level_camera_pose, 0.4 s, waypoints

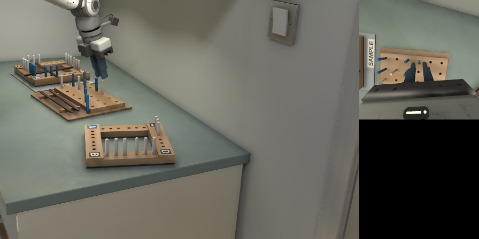R -225 410 1432, 18 97 19, 75 -1 -66, 18. Base. Camera 1303, 2 36 93, 100 -5 0
R444602608518597519575499434018 B500500500

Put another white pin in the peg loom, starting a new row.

R444610608
